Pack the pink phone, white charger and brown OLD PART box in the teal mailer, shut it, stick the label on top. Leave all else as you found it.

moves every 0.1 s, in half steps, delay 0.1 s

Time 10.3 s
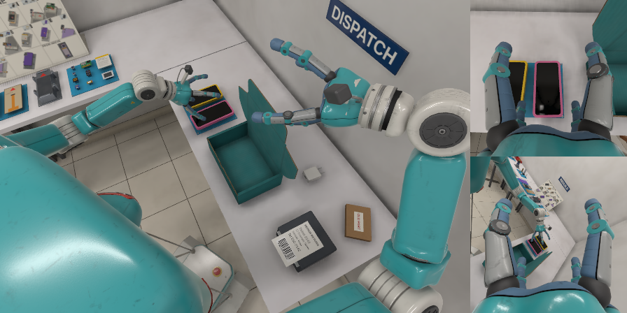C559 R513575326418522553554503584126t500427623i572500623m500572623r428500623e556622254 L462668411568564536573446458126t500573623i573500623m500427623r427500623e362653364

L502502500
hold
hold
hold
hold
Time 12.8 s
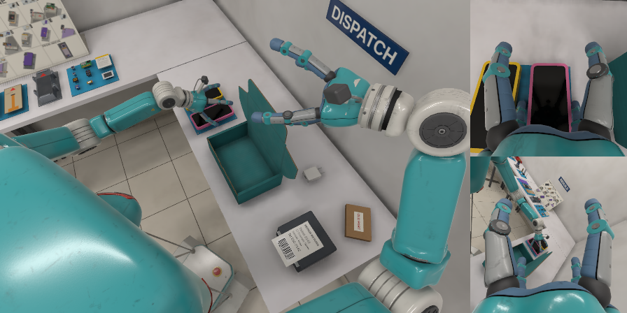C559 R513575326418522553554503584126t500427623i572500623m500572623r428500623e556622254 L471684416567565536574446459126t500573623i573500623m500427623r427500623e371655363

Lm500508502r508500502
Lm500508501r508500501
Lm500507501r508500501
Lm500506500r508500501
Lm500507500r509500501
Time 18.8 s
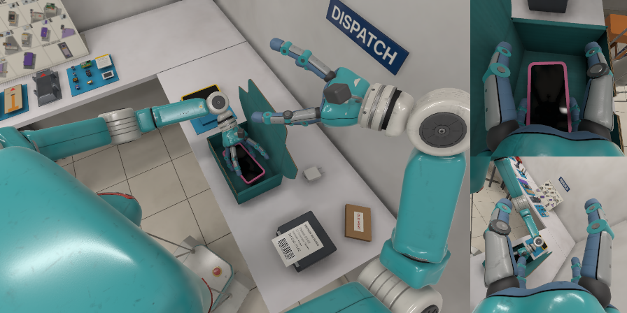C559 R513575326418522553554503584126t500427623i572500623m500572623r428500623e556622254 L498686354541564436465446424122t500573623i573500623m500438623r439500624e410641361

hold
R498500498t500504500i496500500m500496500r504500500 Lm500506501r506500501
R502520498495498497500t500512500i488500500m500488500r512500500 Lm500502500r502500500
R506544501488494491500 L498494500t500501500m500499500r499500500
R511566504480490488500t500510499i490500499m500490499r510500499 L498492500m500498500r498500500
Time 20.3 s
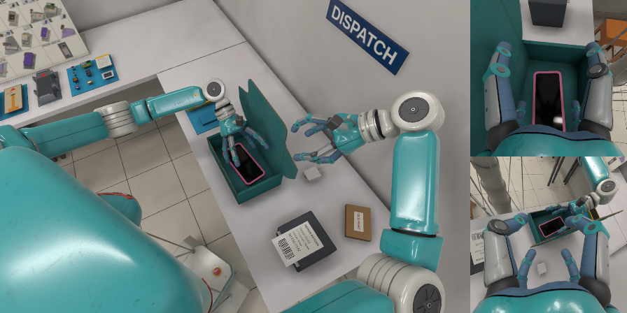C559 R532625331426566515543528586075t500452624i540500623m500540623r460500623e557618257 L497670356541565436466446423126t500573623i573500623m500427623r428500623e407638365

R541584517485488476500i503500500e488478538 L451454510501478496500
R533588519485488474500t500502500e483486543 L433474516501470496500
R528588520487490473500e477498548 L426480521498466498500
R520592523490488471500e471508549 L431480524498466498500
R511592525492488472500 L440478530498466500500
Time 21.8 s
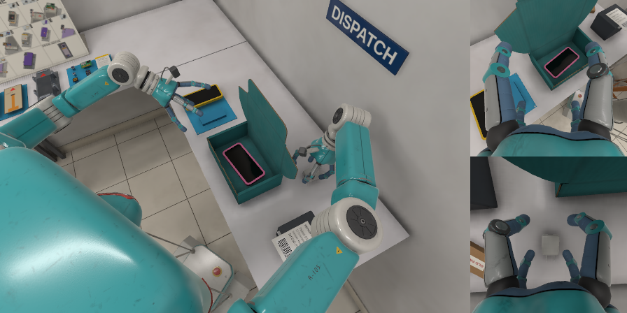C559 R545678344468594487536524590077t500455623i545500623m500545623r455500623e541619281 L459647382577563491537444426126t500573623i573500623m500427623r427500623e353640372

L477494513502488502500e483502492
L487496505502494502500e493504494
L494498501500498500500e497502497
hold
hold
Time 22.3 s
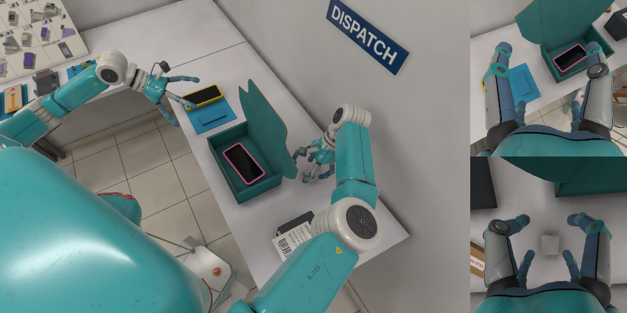C559 R545678344468594488536524590077t500455623i545500623m500545623r455500623e541619281 L453646386576565500546446430126t500573623i573500623m500427623r427500623e348640371

hold
hold
hold
R498494498
hold
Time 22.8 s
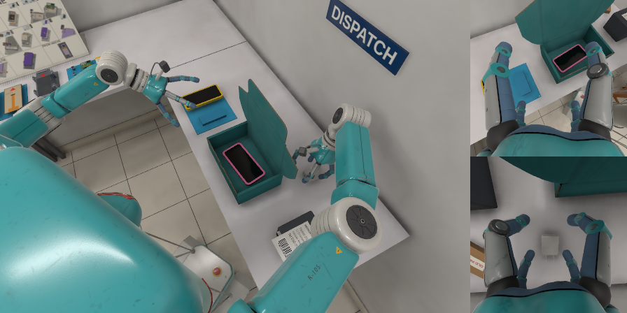C559 R545678344468594488536524590077t500455623i545500623m500545623r455500623e541619281 L453646386576564499545445430126t500573623i573500623m500427623r427500623e348640371

hold
hold
R503518503
R507540506500500498500
R503546505
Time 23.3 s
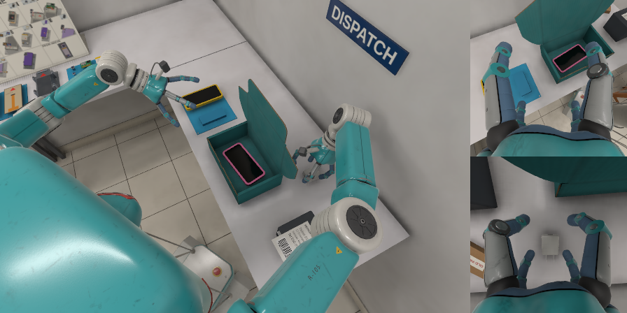C559 R545679344468594488536524590077t500455623i545500623m500545623r455500623e540620282 L453646386576564499545446429126t500573623i573500623m500427623r427500623e348640371

R502542502
R500534500
R500526500
hold
R498502498
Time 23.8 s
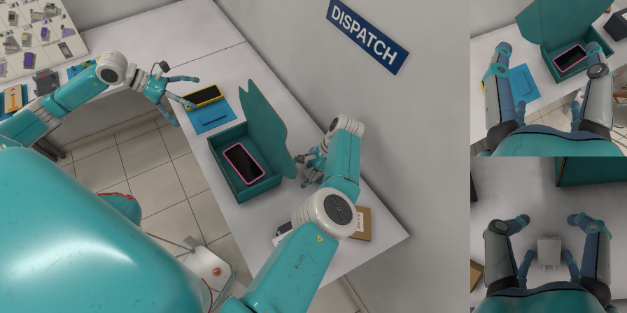C559 R546690345468594488536524590077t500455623i545500623m500545623r455500623e533623287 L453646386576564499545446430126t500573623i573500623m500427623r427500623e348640371

hold
hold
R500496500m500492500r508500500
Rm500491501r509500501
Rm500492501r508500501
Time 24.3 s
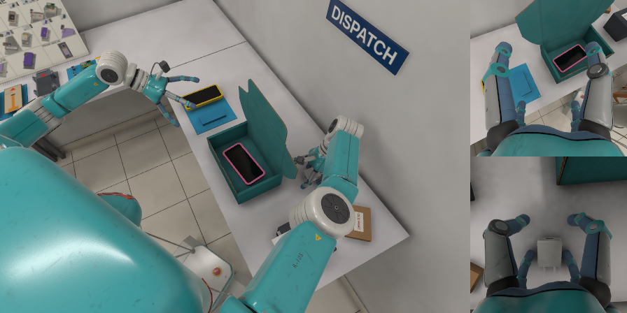C559 R546691345468594488536524590076t500455623i545500623m500544623r456500623e532623288 L453646386576564499545445430126t500573623i573500623m500427623r427500623e348640371

Rm500492501r508500501
Rm500491500r509500500
Rm500490500r509500500
Rm500490499r510500499
hold
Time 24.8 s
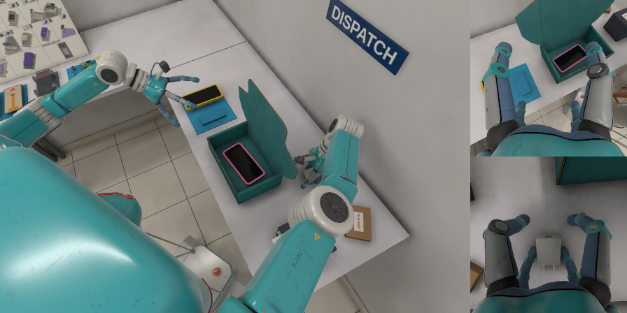C559 R546691345468594488536524590067t500455623i545500623m500535625r465500625e532623288 L453646386576564499545445430126t500573623i573500623m500427623r427500623e348640371

hold
R498488498
R500474498
R505454497500510500500
R508436500500520500500
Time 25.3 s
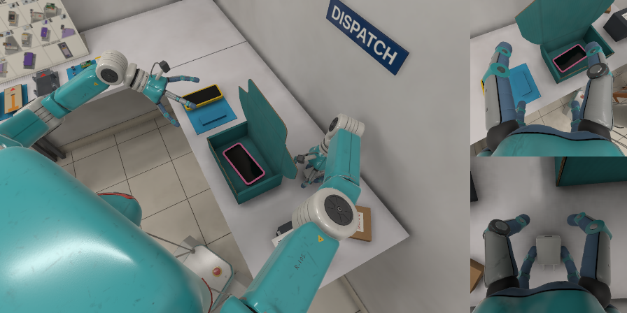C559 R546689345469594488536524590067t500455623i545500623m500535625r465500625e534622286 L453646386576564499545445430126t500573623i573500623m500427623r427500623e348640371

R517420498500528500500
R526406495500534500500e546460465
R526398491500534500500
R521392490500532500500
R508392490500532500500
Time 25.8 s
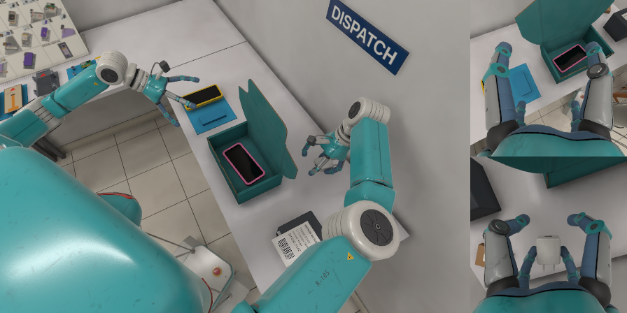C559 R551667344467594496558524578067t500455623i545500623m500535625r466500625e546614277 L453646386576564499545445429126t500573623i573500623m500427623r427500623e348640371

R499392487500530502500
R485392483500530502500
R469398481500530500500
R453404480498532500500
R441412479498532500500e517472469
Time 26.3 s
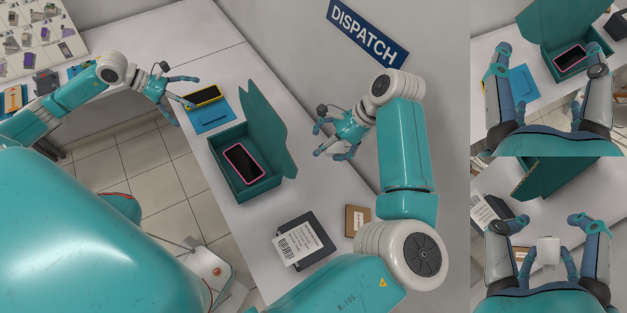C559 R549638341467594506578524558067t500455623i545500623m500535625r466500625e554605267 L453646386576564499545445430126t500573623i573500623m500427623r427500623e348640371

R427422480500532500500e515474470
R416436482500530500500e508482481
R405454486500532502500e504490493
R398474490500534502500e499494504
R396498496498534502500e496498511
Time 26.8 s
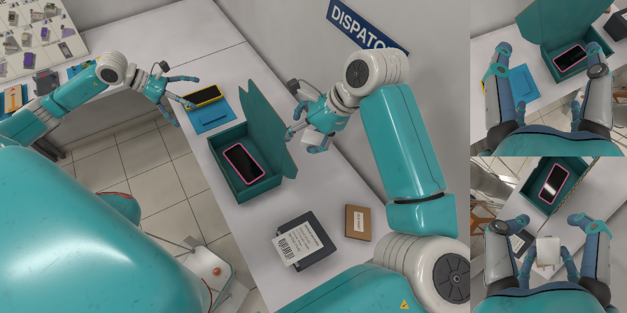C559 R531621336470594515591523535067t500455623i545500623m500535625r466500625e557599262 L453646386576564499545446429126t500573623i573500623m500427623r427500623e347639371

R399516505498534500500e489508524
R409542513500534500500e483524533
R424564522500532500500e481534533
R443580529500528502500e479538532
R458586534500526500500e478548528
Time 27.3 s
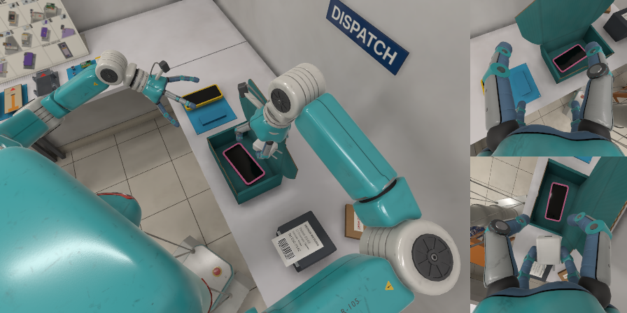C559 R505626338476594523597524505067t500455623i545500623m500535625r466500625e554603268 L453646386576564499545446429126t500573623i573500623m500427623r427500623e348640371

R472592537500526500500e476550526
R482592537500524500500
R492594537500520500500
R496588538502518500500
R500568531502514498500
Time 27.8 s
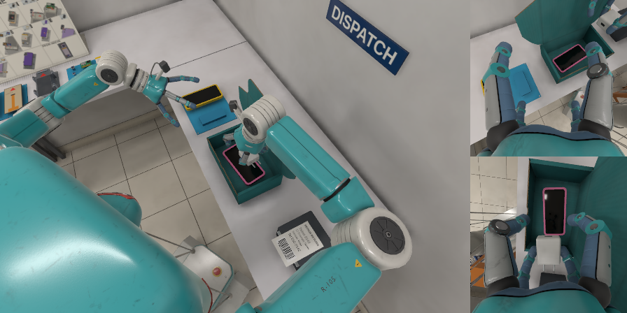C559 R497654349482594528595524480067t500455623i545500623m500535625r466500625e547616275 L453646386576564499545446430126t500573623i573500623m500427623r427500623e348640371

R500544518500510498500
R500524510
R499512504500502500500
hold
hold
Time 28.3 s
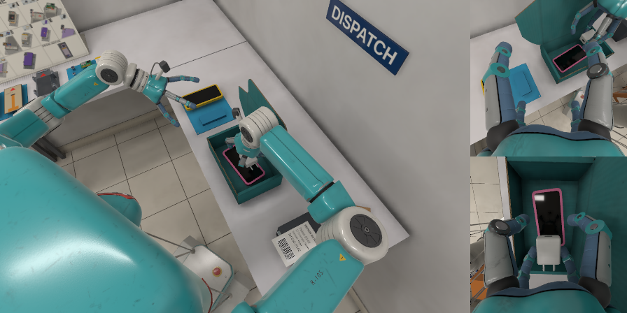C559 R497666355485594530593524473067t500455623i545500623m500535625r466500625e543622277 L453646386576564499545446429126t500573623i573500623m500427623r427500623e348640371

hold
R499518494500502500500
R500542490
R500558490500502500500
R500562492502502500500
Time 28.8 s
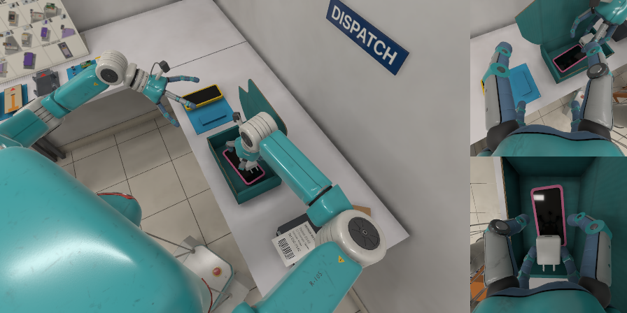C559 R497670354485594530593524472067t500455623i545500623m500535625r466500625e543625276 L453646386576564499545445429126t500573623i573500623m500427623r427500623e348640371

R497560493e494528490
R499552496e493520496
R500536500
R498522498
R498510498
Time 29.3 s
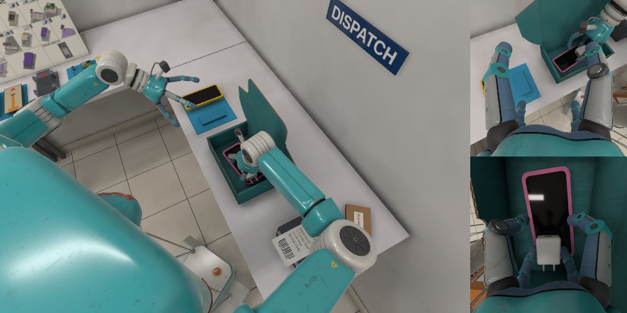C559 R497686353485594531593524471067t500455623i545500623m500535625r466500625e541632273 L453646386576564499545445430126t500573623i573500623m500427623r427500623e348640371

hold
hold
Rm500493499r507500499
R500498498m500498500r502500500
R500496498t500499500i501500500m500501500r499500500
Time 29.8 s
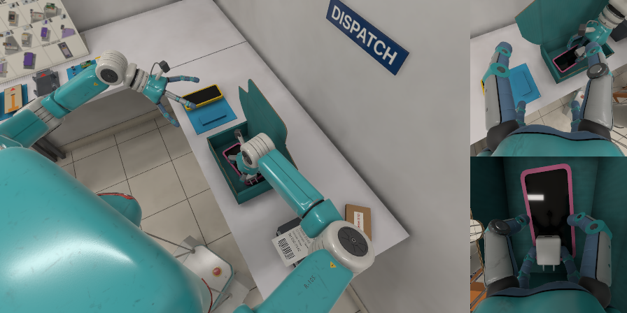C559 R497687353485594531593524471067t500455623i545500623m500534625r466500625e541633273 L453646386576564499545446429126t500573623i573500623m500427623r427500623e348640371

Rt500497500i503500500m500502500r498500500
R500496498t500496500i504500500m500503500r497500500
R500492498t500495500i505500500m500504500r496500500
R498480500t500489500i511500500m500520498r481500498
R498462500t500481500i518500500m500527498r473500498
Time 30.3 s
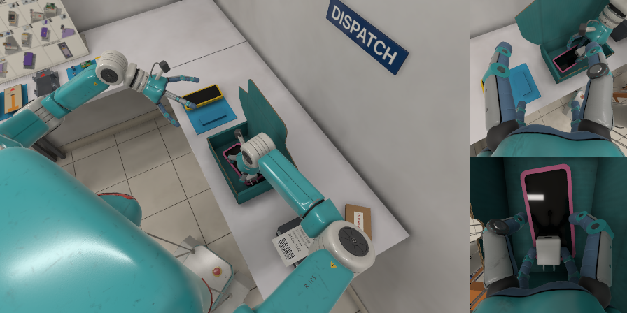C559 R497687353485594530593524471073t500452623i548500623m500537625r463500625e541632273 L453646386576564499545445430126t500573623i573500623m500427623r427500623e348640371

R501442496i518500500m500524498r476500498
R504424493i510500499
R505408487500498498500t500500499i502500500r495500499
R507400479501492496500t500502500e525444497
R510404461502482492500t500502500
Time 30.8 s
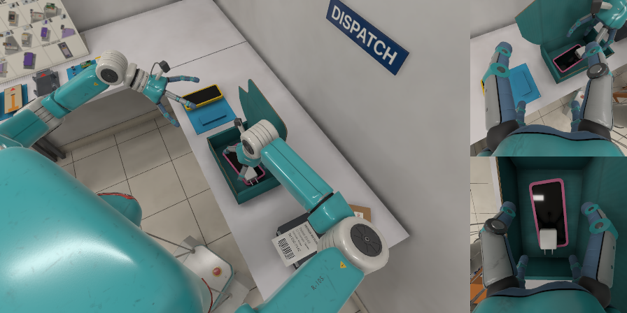C559 R498673352485594531593524471119t500432623i567500623m500565623r435500623e545625273 L453646386576564499545445429126t500573623i573500623m500427623r427500623e348640371

R516412444504474491500i499500500
R521424429506470489500
R527434420506472489500
R538442418506474489500
R550450421509474488500
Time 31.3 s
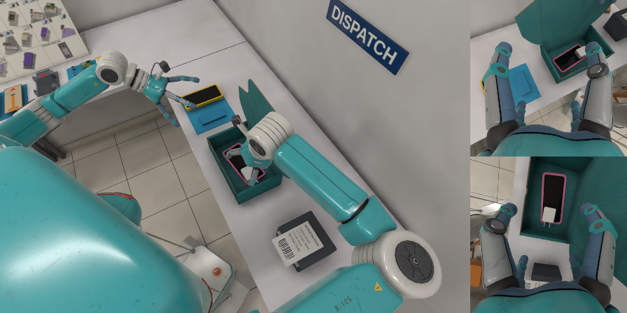C559 R502650338487594532598517492118t500435623i565500623m500566623r435500623e555612263 L453646386576564499545445429126t500573623i573500623m500427623r427500623e348640371

R568458431511474486500
R581468448514474485500
R594484471516476483500
R600500491518480481500
R603514508518482481500
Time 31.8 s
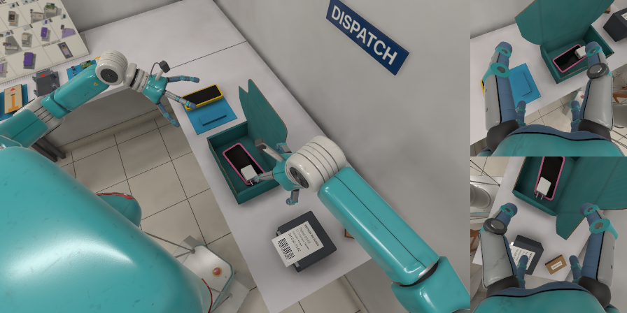C559 R523639320491591541598501519118t500435623i565500623m500566623r435500623e564604237 L453646386576564499545445429126t500573623i573500623m500427623r427500623e348640371

R601526514518484481500e498502451
R596536510519488479500e498508454
R593546504519490479500e496512460
R587554494519490479500
R583558483519490478500
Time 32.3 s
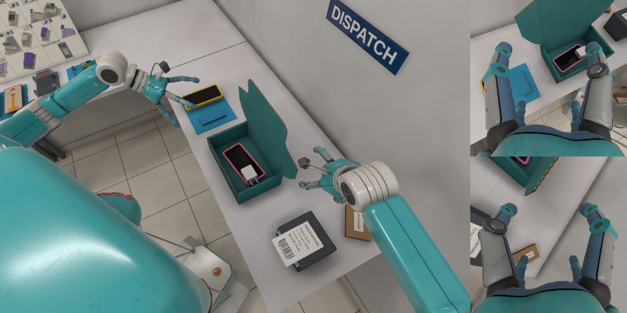C559 R550647323500583555593479530118t500435623i565500623m500566623r435500623e564605222 L453646386576564499545445430126t500573623i573500623m500427623r427500623e348640371

R576562469519492478500
R570564458519494478500
R564562450517496477500
R556560447517496479500
R542546456514496485500
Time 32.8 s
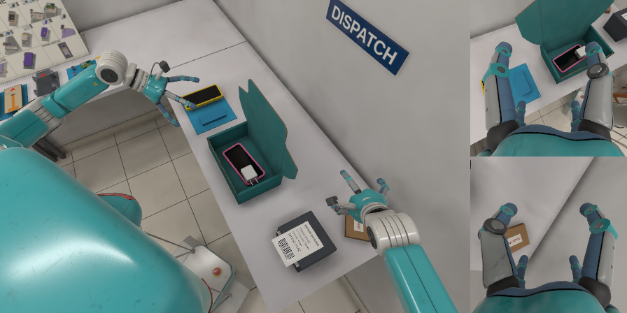C559 R571664315512571569584456531118t500435623i565500623m500566623r435500623e561609208 L453646386576564499545446429126t500573623i573500623m500427623r427500623e348640371

R529530469508498490500
R516516483504498493500
R508508490503500497500
hold
hold
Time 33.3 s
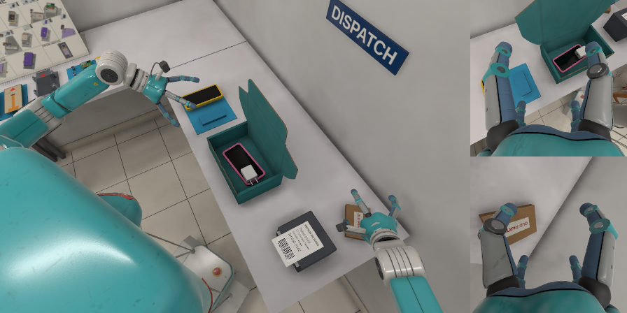C559 R579673308517565574579446530118t500435623i565500623m500566623r435500623e558611202 L453646386576564499545445430126t500573623i573500623m500427623r427500623e348640371

hold
hold
hold
R503518513
R507538524
R507546524500502500500
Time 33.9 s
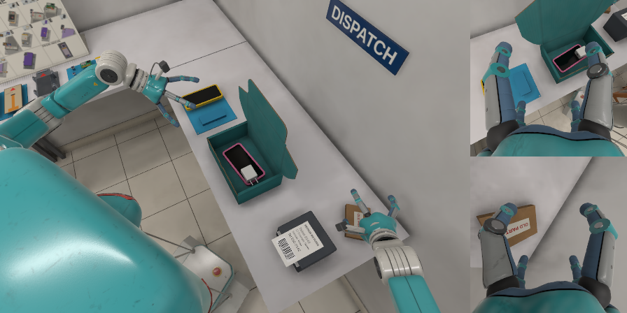C559 R580676310517564575579446529118t500435623i565500623m500566623r435500623e558613203 L453646386576564499545446429126t500573623i573500623m500427623r427500623e348640371

R506542518
R503536507
R500526500
R500514498
hold
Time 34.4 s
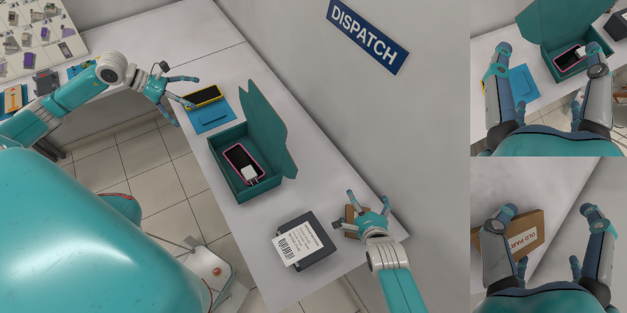C559 R581685313517564575579446528117t500436623i565500623m500566623r435500623e558622208 L453646386576564499545446429126t500573623i573500623m500427623r427500623e348640371

hold
R500502498
R500498498t500498500
R500496498r499500500
Rt500498499
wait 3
R500496500t500499500
hold
hold
Rt500501500
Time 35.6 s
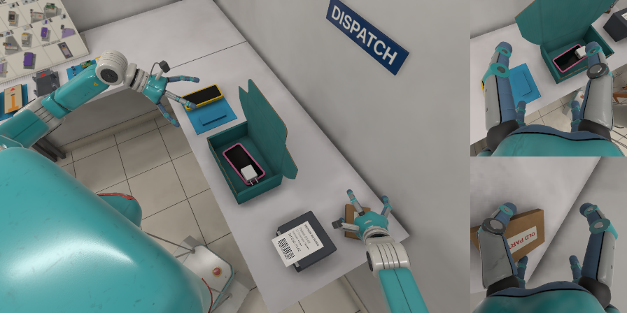C559 R581685313518564574579446528119t500434623i565500623m500566623r434500623e558622208 L453646386576564499545446429126t500573623i573500623m500427623r427500623e348640371

R498494500
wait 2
R500498498
hold
Rt500507500r507500500
Rt500515502r513500502
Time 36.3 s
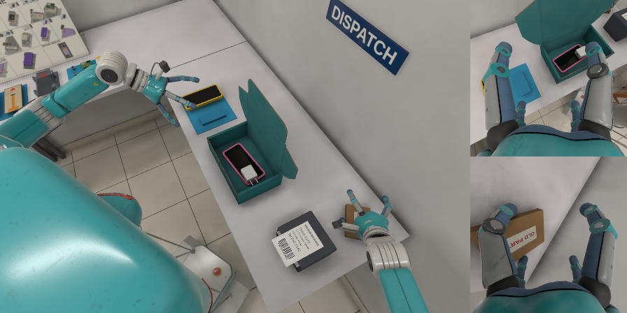C559 R581685313518564574579446528118t500435623i565500623m500566623r434500623e558622208 L453646386576564499545446429126t500573623i573500623m500427623r427500623e348640371

Rt500515502r513500502
Rt500514501r512500501
Rt500513500r514500501
Rt500513499r515500501
Rt500514499
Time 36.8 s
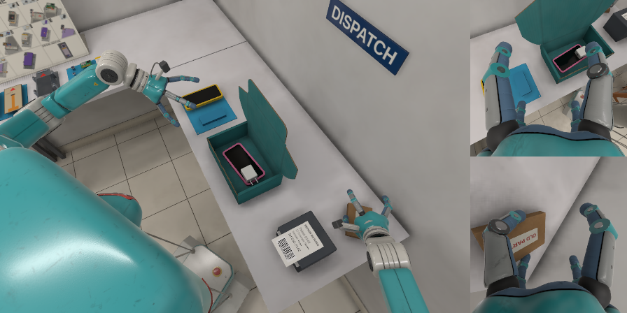C559 R581685313518564574579446528105t500448624i565500623m500566623r442500624e558622208 L453646386576564499545445429126t500573623i573500623m500427623r427500623e348640371

Rt500515499
Rt500516499r516500501
Rt500517498
hold
hold
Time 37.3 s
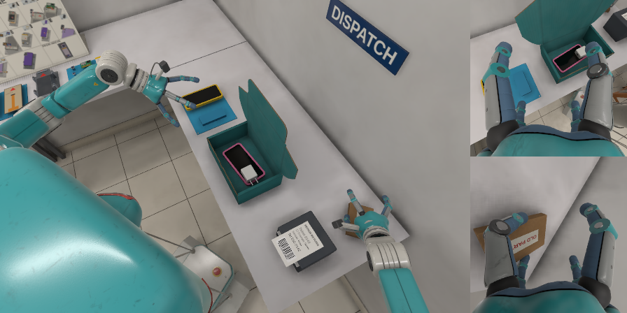C559 R581684313518564575579446528101t500452624i565500623m500566623r439500624e558622208 L453646386576564499545445429126t500573623i573500623m500427623r427500623e348640371

R498488498
R498474498
R494452499500492500500
R482432496500484500500
R459424491500478500500e509420488
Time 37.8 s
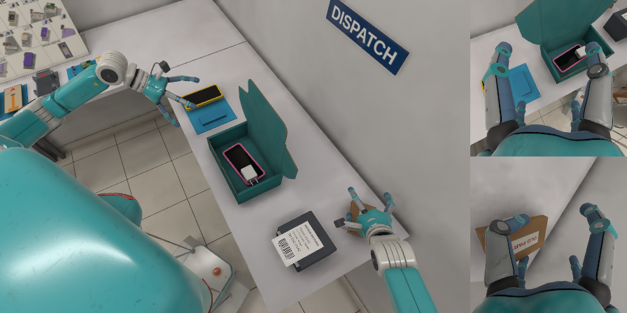C559 R580677313515565575578446531098t500454624i565500623m500566623r437500623e559617207 L453646386576564499545446429126t500573623i573500623m500427623r427500623e348640371

R434426486500476500500e502426482
R417434484500476500500
R407444484500478500500
R402452489500482500500
R399456495500486500500
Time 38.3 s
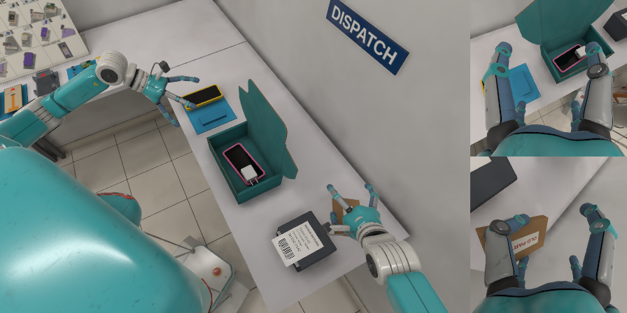C559 R559660309499565576569445547098t500455624i565500623m500566623r437500623e559600201 L453646386576564499545446429126t500573623i573500623m500427623r427500623e348640371

R398462500502486502500
R397466504502486502500
R397468515500488500500
R399472523500488500500
R402478536500488500500
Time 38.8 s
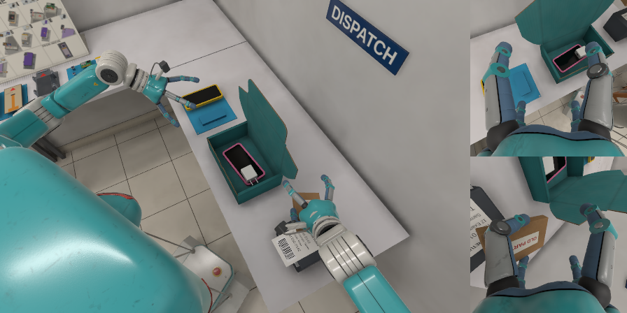C559 R531652311490564576564445555098t500455624i565500623m500566623r437500623e559601202 L453646386576564499545446429126t500573623i573500623m500427623r427500623e348640371

R406482549500488500500e514570587
R413490563500490500500e510570606
R423496573500490500500
R433502582500490500500
R442508588500490500500
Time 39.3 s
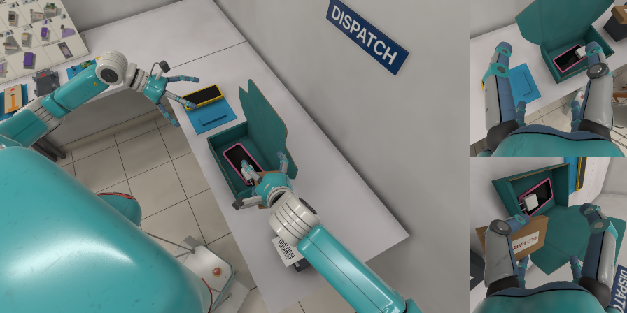C559 R508649327483564575558445561098t500455624i565500623m500566623r437500623e561619226 L453646386576564499545446429126t500573623i573500623m500427623r427500623e348640371

R452514592500490500500
R457520595500490500500
R461524596500488500500e468516591
R463526594500488500500e465508587
R466528593502488500500e460506579
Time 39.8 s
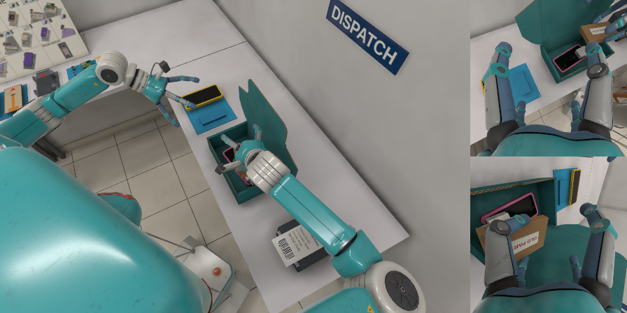C559 R496654350476565572552446566098t500455624i565500623m500566623r437500623e554628255 L453646386576565499545446429126t500573623i573500623m500427623r427500623e348640371

R467528589502486500500
R475522568500488500500
R484514546500492500500
R490506527
R495502513500498500500
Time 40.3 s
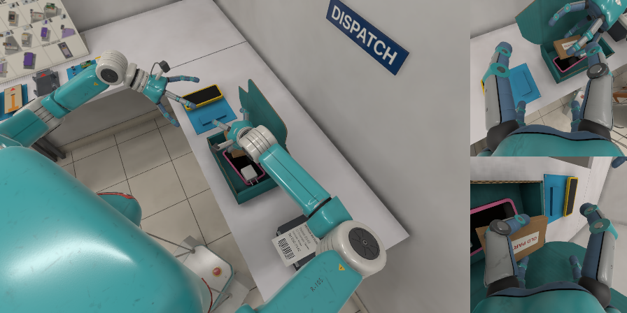C559 R488661371468565569545446571098t500455624i565500623m500566623r437500623e544629272 L453646386576564499545446430126t500573623i573500623m500427623r427500623e348640371

R497498503
hold
hold
hold
R500514510500504500500
R500532520500508500500
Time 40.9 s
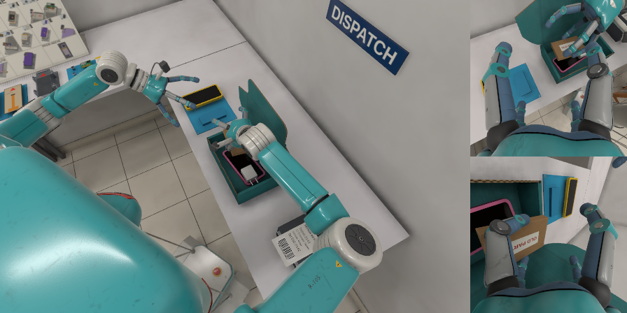C559 R487662373467565569544446572098t500455624i565500623m500566623r437500623e543628274 L453646386576564499545445429126t500573623i573500623m500427623r427500623e348640371

R497552516
R499564504
R498566498
R498560498
R498544498
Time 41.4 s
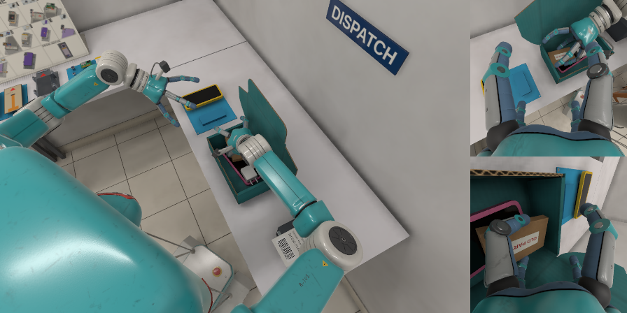C559 R487678376469565570546446570098t500455624i565500623m500566623r437500623e537636274 L453646386576565499545446429126t500573623i573500623m500427623r427500623e348640371

R500526498
R501516496
hold
R500514498
hold
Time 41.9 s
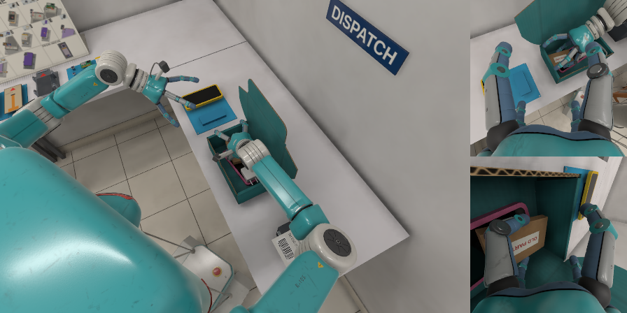C559 R487681376470564571546445570098t500454624i565500623m500566623r438500623e536639274 L453646386576564499545446429126t500573623i573500623m500427623r427500623e348640371

R501510496
R501502496
R501492494e509492498
R499490484500496502500
R497492475500492502500
R499498477500492502500
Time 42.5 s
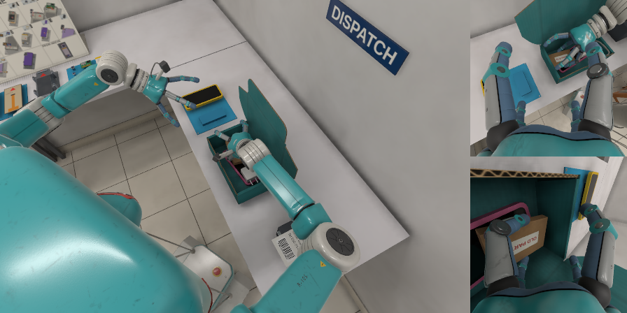C559 R487681375469565570545445571098t500455624i565500623m500566623r437500623e537638273 L453646386576564499545445430126t500573623i573500623m500427623r427500623e348640371

R499504487
R499504494
hold
R501504496500500502500
hold
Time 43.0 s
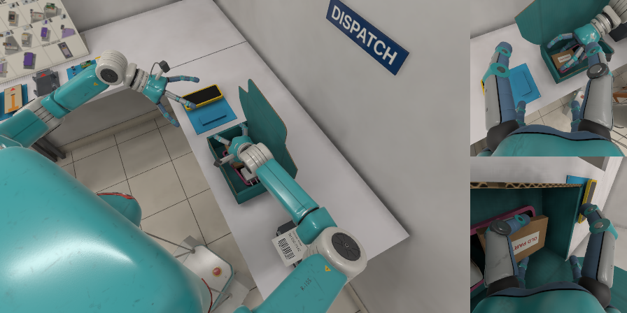C559 R487681372467565569542445572098t500455624i565500623m500566623r437500623e539637271 L453646386576564499545446429126t500573623i573500623m500427623r427500623e348640371

hold
R498502498t500509499r515500502 L484482509500498500500
R500500498t500503500r505500501 L467464521500496500500
Rt500499500i501500500m500501500r499500500 L452448533500494500500
R500498498t500498500i503500500m500503500r498500500 L445440537500494500500
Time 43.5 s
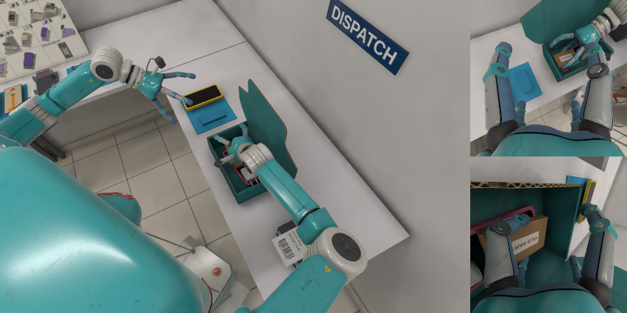C559 R487681372466564569542445572098t500454624i565500623m500566623r437500623e539637271 L451643388576564500546446430126t500573623i573500623m500427623r427500623e345637372

R498496498t500498500i504500500m500504500r497500500 L452450531
R498490500i502500500m500502500r497500500 L467464520500498500500
R500478500i498500500m500498500 L481478510
R500460500t500493501i496500500m500496500r500500501 L490488506502498500500
R501438496t500489500r502500500
